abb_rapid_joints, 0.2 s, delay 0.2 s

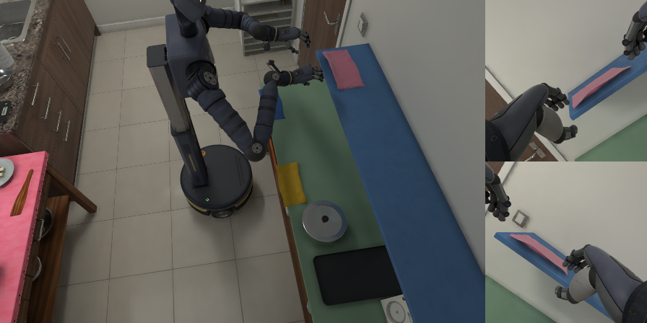R joints 46 52 -49 133 9 -68 63, 555 -160 1271, 60 12 -79, 79 10 61, 43, tips 15 18 125, 21 76 126, 4 76 126, -13 77 122, -28 79 109. L joints 52 29 -58 127 -1 -83 62, 556 46 1271, 60 -12 -79, -79 10 -61, 45, tips 15 -17 124, 21 -77 125, 4 -77 125, -13 -78 122, -28 -80 109. Torso joints 902. Base. Camera 143 -1172 2378, 3 51 -86, 99 -15 -6
T_ROB_R: MoveAbsJ [46.4,52.0,-49.5,133.2,9.5,-68.3,63.4], vmax, fine, tool0;
T_ROB_R: g_MoveTo 43.1;
T_ROB_R: Set_thumb [14.6,18.1,124.7];
T_ROB_R: Set_index [21.2,76.0,125.7];
T_ROB_R: Set_middle [3.7,76.3,125.8];
T_ROB_R: Set_ring [-12.5,76.6,121.5];
T_ROB_R: Set_little [-27.7,78.6,109.2];
T_ROB_L: MoveAbsJ [52.1,29.5,-58.5,127.5,-0.8,-83.3,62.1], vmax, fine, tool0;
T_ROB_L: g_MoveTo 45.5;
T_ROB_L: Set_thumb [14.9,-16.6,124.1];
T_ROB_L: Set_index [21.2,-76.9,125.2];
T_ROB_L: Set_middle [3.9,-77.2,125.0];
T_ROB_L: Set_ring [-12.5,-77.7,121.6];
T_ROB_L: Set_little [-27.8,-79.5,109.5];
Set_torso [902.4];
Set_base [0.0,0.0,0.0];

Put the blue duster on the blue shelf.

T_ROB_R: MoveAbsJ [36.9,47.8,-54.9,140.4,-9.3,-73.8,67.2], vmax, fine, tool0;
T_ROB_R: g_MoveTo 52.2;
T_ROB_R: Set_thumb [14.5,13.1,124.7];
T_ROB_R: Set_index [21.2,80.0,125.7];
T_ROB_R: Set_middle [3.7,81.2,125.9];
T_ROB_R: Set_ring [-12.5,80.6,121.5];
T_ROB_R: Set_little [-27.7,83.7,109.2];
T_ROB_L: MoveAbsJ [42.8,38.8,-62.3,137.6,-12.2,-80.7,67.1], vmax, fine, tool0;
T_ROB_L: g_MoveTo 53.3;
T_ROB_L: Set_thumb [14.9,-12.7,124.2];
T_ROB_L: Set_index [21.2,-80.8,125.2];
T_ROB_L: Set_middle [3.9,-81.2,125.1];
T_ROB_L: Set_ring [-12.5,-81.6,121.7];
T_ROB_L: Set_little [-27.9,-83.3,109.5];
